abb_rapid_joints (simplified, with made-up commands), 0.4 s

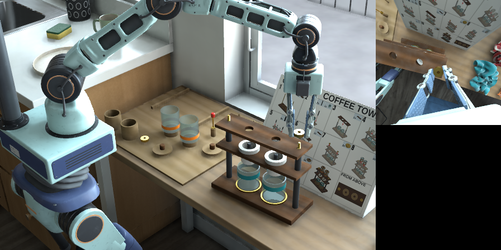R joints 44 49 -16 59 13 74 -94, 424 -494 1024, 0 1 -100, 58 -81 -1, 27. Torso joints 384. Base. Camera -690 -1292 1881, 57 63 -53, 73 -69 -4
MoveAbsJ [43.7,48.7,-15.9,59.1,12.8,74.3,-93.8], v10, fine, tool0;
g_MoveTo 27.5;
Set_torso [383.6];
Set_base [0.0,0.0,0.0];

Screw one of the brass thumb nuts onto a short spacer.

MoveAbsJ [44.0,49.0,-15.8,60.0,12.8,72.7,-94.4], v30, fine, tool0;
g_MoveTo 16.9;
Set_base [0.1,0.0,0.0];
